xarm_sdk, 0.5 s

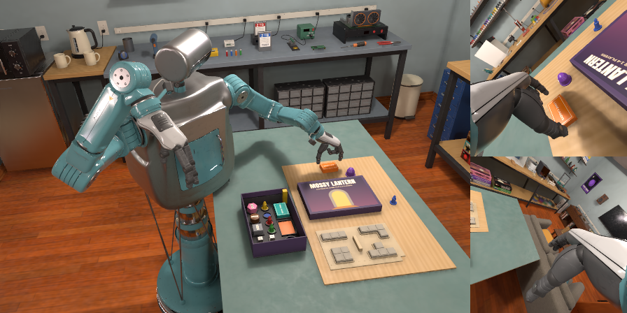R 489 -287 474, 0 0 -100, 100 0 0, 96, tips 15 -12 123, 21 106 124, 4 106 125. L 359 487 56, 0 0 -100, -53 -85 0, 54, tips 15 0 124, 15 -93 126, 6 -44 74. Base. Camera 1107 -616 958, -65 52 -56, 66 75 -6
right.set_servo_cartesian([489.1, -286.7, 474.3, -180.0, -0.1, 90.1])
right.set_gripper_position(850)
right.move_thumb(15.0, -12.0, 123.1)
right.move_index(21.2, 105.6, 124.3)
right.move_middle(4.0, 106.3, 125.3)
left.set_servo_cartesian([358.5, 487.4, 55.8, 179.9, 0.1, -32.2])
left.set_gripper_position(478)
left.move_thumb(15.4, 0.4, 124.4)
left.move_index(14.9, -93.3, 125.5)
left.move_middle(6.1, -43.8, 74.0)
base.move(0.0, 0.0, 0.0)

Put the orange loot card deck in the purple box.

right.set_servo_cartesian([489.1, -286.8, 474.2, -180.0, -0.1, 90.1])
left.set_servo_cartesian([358.3, 487.6, 28.7, 180.0, 0.0, -32.1])
left.set_gripper_position(379)
left.move_thumb(15.4, -8.2, 124.5)
left.move_index(15.4, -84.3, 125.0)
left.move_middle(6.1, -43.8, 74.1)
